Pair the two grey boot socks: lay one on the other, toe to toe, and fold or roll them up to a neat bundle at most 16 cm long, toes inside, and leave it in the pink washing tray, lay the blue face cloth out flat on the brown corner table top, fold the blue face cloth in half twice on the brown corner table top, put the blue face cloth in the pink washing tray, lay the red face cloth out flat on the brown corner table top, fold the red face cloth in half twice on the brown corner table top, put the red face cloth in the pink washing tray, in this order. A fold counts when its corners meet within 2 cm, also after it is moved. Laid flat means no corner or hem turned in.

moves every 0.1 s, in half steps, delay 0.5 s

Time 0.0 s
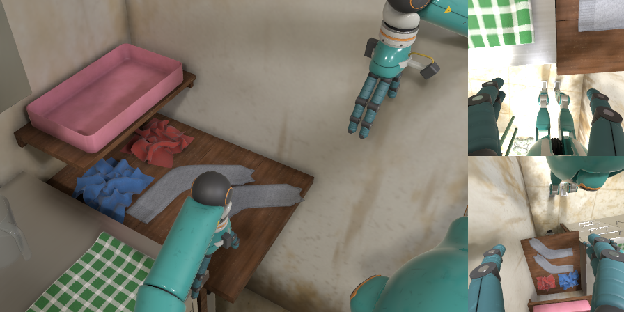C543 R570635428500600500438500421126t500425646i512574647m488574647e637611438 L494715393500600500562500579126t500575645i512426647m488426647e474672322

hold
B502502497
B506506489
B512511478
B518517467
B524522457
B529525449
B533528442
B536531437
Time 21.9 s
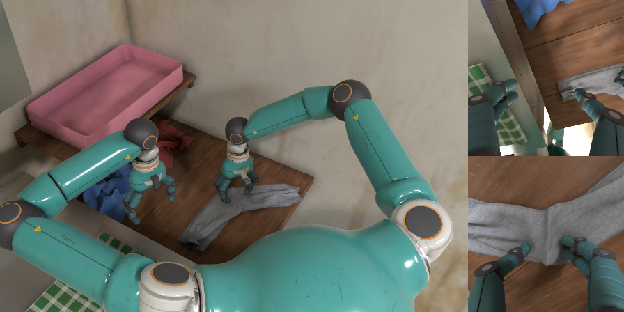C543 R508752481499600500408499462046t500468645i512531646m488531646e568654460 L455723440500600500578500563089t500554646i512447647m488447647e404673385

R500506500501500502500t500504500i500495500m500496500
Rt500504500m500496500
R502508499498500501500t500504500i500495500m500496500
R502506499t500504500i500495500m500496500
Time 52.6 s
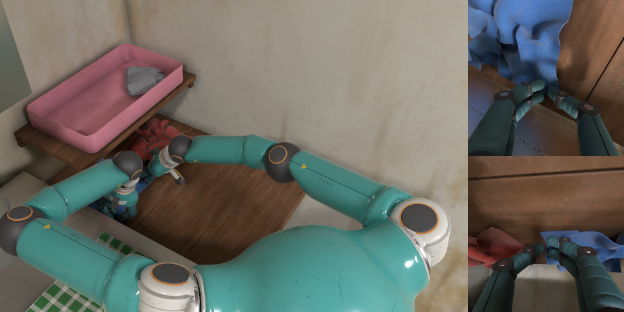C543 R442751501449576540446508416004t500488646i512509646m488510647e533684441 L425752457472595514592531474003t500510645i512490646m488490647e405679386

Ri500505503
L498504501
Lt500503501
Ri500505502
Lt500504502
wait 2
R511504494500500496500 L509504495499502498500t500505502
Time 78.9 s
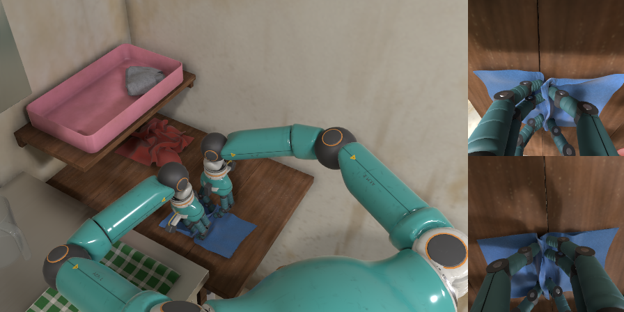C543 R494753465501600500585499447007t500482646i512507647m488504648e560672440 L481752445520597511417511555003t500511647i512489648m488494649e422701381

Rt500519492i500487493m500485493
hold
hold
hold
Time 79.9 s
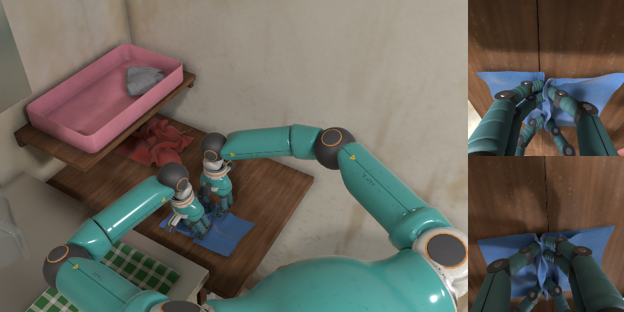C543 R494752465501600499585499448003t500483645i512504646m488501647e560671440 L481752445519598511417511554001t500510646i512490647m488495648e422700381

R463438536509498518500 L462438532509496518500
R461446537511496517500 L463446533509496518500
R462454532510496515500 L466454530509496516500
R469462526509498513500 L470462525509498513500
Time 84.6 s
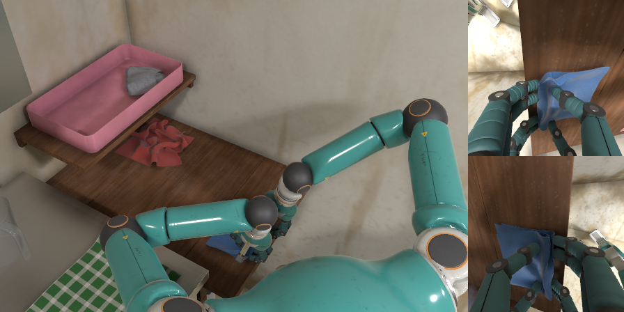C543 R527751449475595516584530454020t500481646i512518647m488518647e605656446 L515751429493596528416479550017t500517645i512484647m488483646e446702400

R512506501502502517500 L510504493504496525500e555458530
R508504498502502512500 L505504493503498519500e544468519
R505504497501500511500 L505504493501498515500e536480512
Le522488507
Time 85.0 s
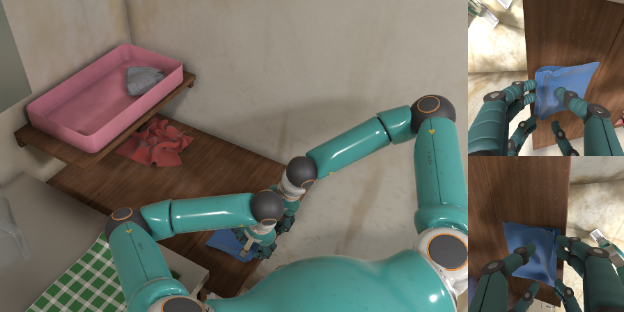C543 R529745448471594517582534454038t500472646i512527647m488527647e612654445 L517745427485595529417472549037t500528646i512474647m488474646e453694406

R503502501 L502502499499500503500
hold
hold
L484486495495498498500e481476499
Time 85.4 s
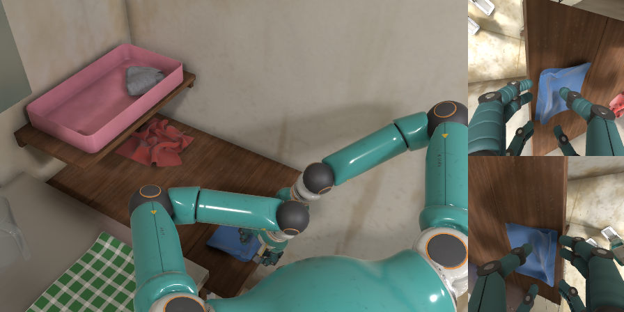C543 R531746448461590519577543453042t500470646i512529647m488529647e618656444 L518746426469590531422458547041t500530645i512471647m488472646e461688411

L467472493488496495500e461450496
L447462494485496492500e441432487
L432462500483494493500e425440474
L423476517485496492500e418466465
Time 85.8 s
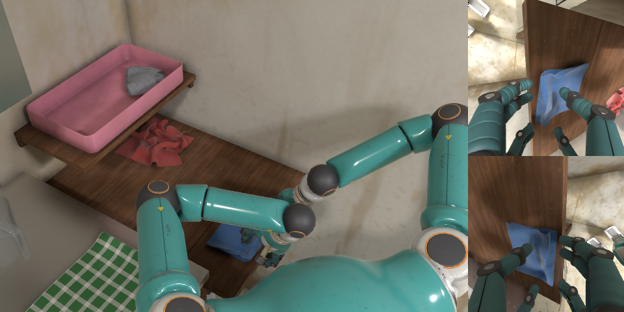C543 R532746448459589519576545454042t500470646i512529647m488529647e620657443 L519746425466589531424454546041t500530645i512471647m488472646e464687412

L420494532489498492500e419486459
L421504538490498494500
L429506536493498495500
L441516529494498497500
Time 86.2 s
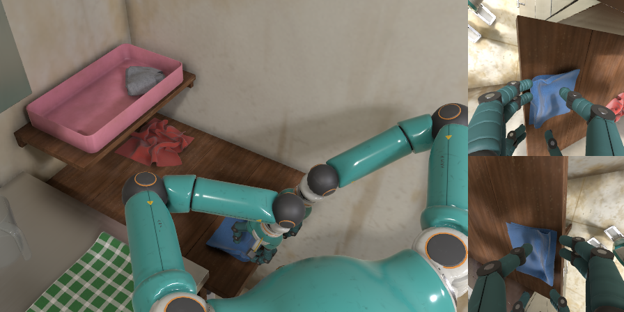C543 R532746448459589519576545454042t500470646i512529647m488529647e620657443 L512741424468592524422460548041t500530645i512471647m488472646e456677410

L452520526495500496500
L463520520496500497500
L473516517497500499500
L485510510
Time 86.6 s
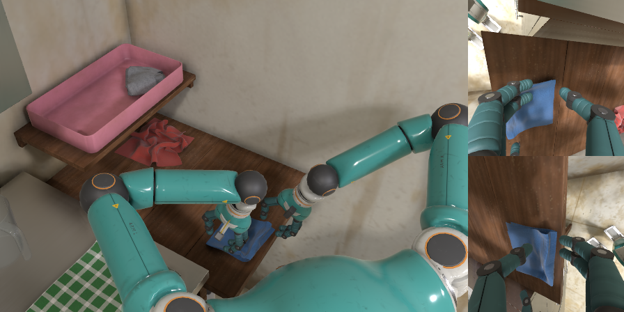C543 R532746448459589519576545454042t500470646i512529647m488529647e620657443 L495738430472595514419469549041t500530645i512471647m488472646e439672402

L495504503
hold
hold
L500502500
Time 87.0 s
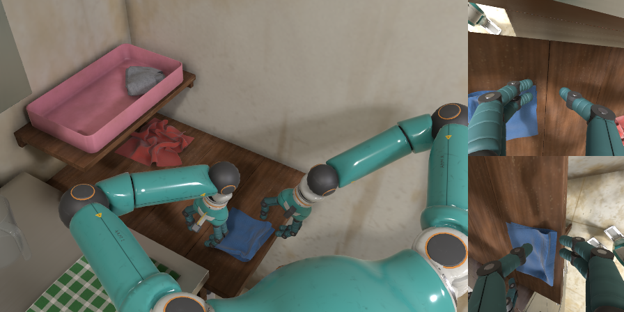C543 R532746448459589519576545454042t500470646i512529647m488529647e620657443 L484742435475596510417474550041t500530645i512471647m488472646e432674396

L500510500
L497520499
L497526499
L497528499
L500524500
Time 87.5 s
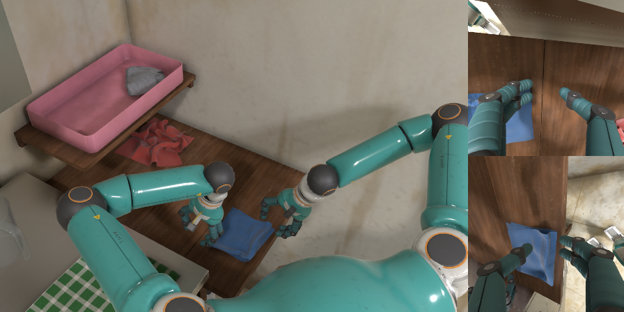C543 R532746448459589519576545454042t500470646i512529647m488529647e620657443 L482743436475597509417474550041t500530645i512471647m488472646e431675396

L500516500
L500508500
L500504500
L500504500
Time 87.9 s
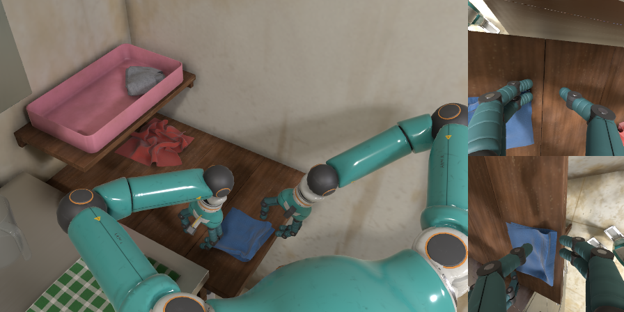C543 R532746448459589519576545454042t500470646i512529647m488529647e620657443 L481747436475597509417474550041t500530645i512471647m488472646e431677396

hold
L500504500m500499501
hold
Lm500498501
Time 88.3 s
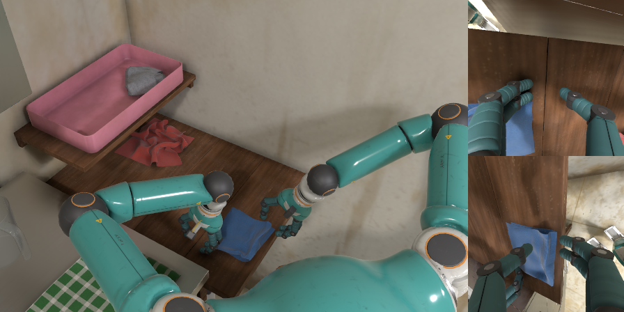C543 R532746448459589519576545454042t500470646i512529647m488529647e620657443 L481751436475596509417474550041t500530645i512471647m488472646e431679396

hold
Lm500497501
hold
L498502501
L496502502m500496502
L494502506
L492502506
L490504507m500497501
L489504506
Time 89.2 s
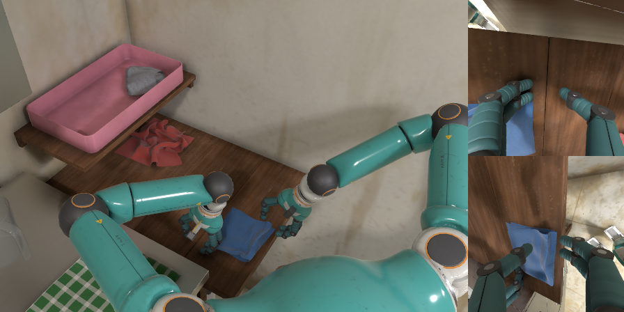C543 R532746448459589519576545454042t500470646i512529647m488529647e620657443 L481751436476597509417475550041t500530645i512471647m488473646e431679396

L491502505
L491502505
L492502506
L493504504m500499500
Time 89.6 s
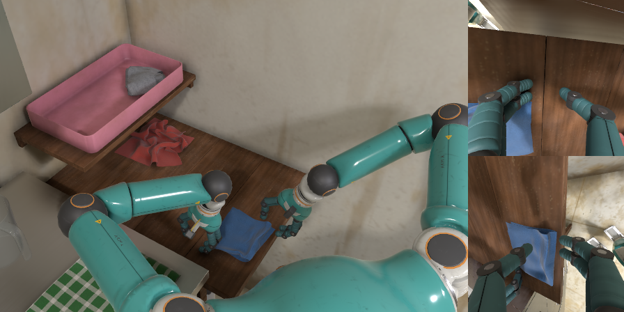C543 R532746448459589519576545454042t500470646i512529647m488529647e620657443 L481751437476597509417475550042t500530645i512471647m488470647e431679395

Lm500500501
Lm500501500
L498502501
R498498501
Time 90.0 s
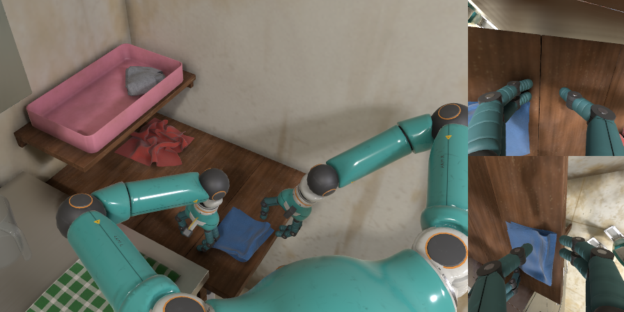C543 R532746448459589519576545454042t500470646i512529647m488529647e620657443 L479751438476597509417475550042t500530645i512471647m488469647e430679395

R492484515500502496500
R486466533501504488500
R467464549499504482500
R447472562499504480500
R434484567499502482500e406488512
R429498566499502485500
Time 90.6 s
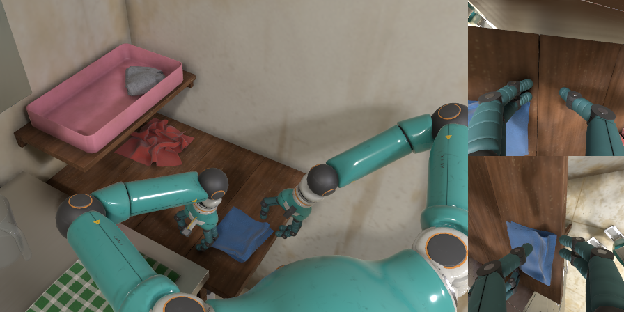C543 R532746448459589519576545454042t500470646i512529647m488529647e620657443 L479751439476597509417475550042t500530645i512471647m488470647e430679395

R435514553501502488500
R445526541500502491500 Lm500501500
R458528532501502493500
R468522522
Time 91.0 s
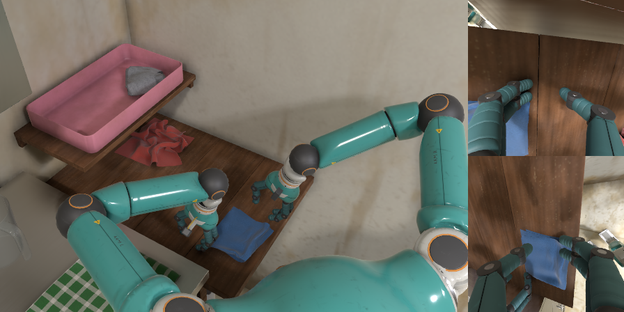C543 R523738461472594520580534451042t500470646i512529647m488529647e603650445 L478751439476597509417474550042t500530645i512471647m488471647e430679395

R483514511
R495504503500500500500
R498500501
hold
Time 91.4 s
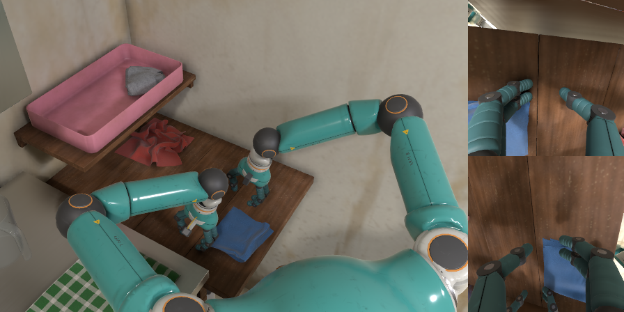C543 R510742472481596519582527450042t500470646i512529647m488529647e586656446 L478751439476597509417474550041t500530645i512471647m488471647e430679395

Lm500499500
R499508503
R497518504
R497526504
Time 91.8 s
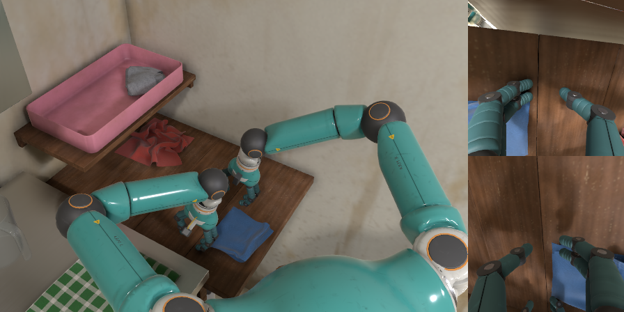C543 R507744474482596519582526450042t500470646i512529647m488529647e584658446 L478751439476597509417474550041t500530645i512471647m488471647e430679395

R498528501
R498524501
R498516501
R500510500
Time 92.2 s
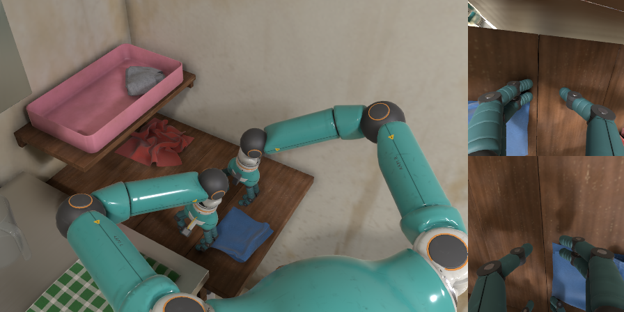C543 R507745474482596519582526450042t500470646i512529647m488529647e583659446 L478751439475597509417474550041t500530645i512471647m488471647e430679395

hold
hold
Rm500502501
Rm500503501
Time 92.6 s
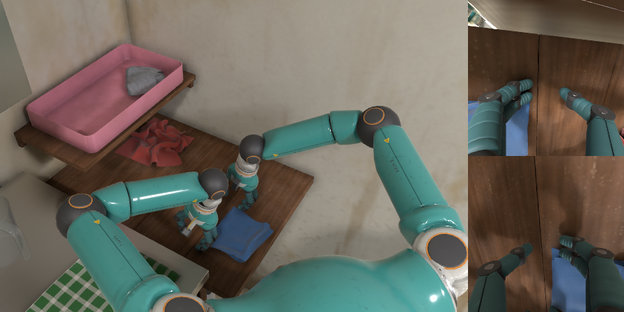C543 R506751475482596519582526450042t500470646i512529647m488529647e582662447 L478751439476597509417474550041t500530645i512471647m488471646e430679395

R500504500
hold
Rm500504501 Lm500498501
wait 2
Rm500504502
L500502500
Rm500504502 L501504502
R502504499m500505502 L502504504
L501502506
R500504500m500505501 L502502508
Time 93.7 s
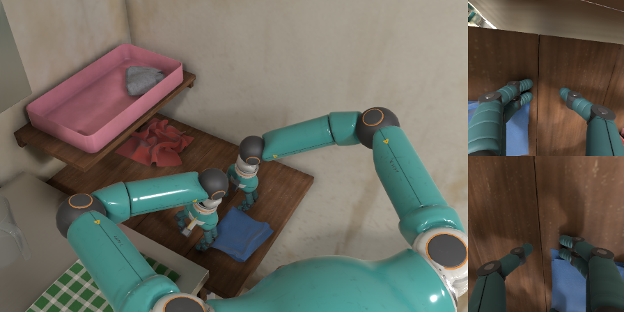C543 R506751475482596519582526450041t500470646i512529647m488528646e582663447 L478751439476597509417474550041t500530645i512471647m488471647e430679395

L502502508
Rm500506501 L504502507m500497501
L504502507
R502504499
hold
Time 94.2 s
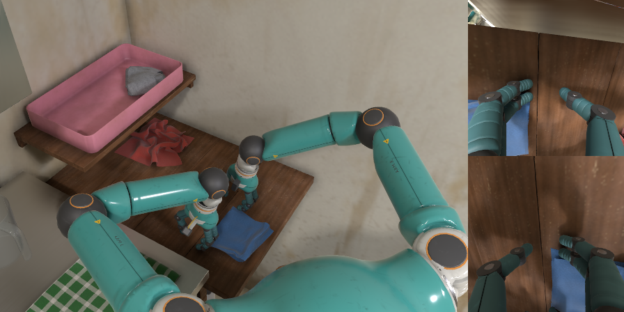C543 R506751475481596519582526450041t500470646i512529647m488528647e582663447 L479751439476597509417474550041t500530645i512471647m488472647e430679395

Lm500497500
hold
L499490498t500493500i500508500m500507500
L498466496t500488500i500512500m500511500
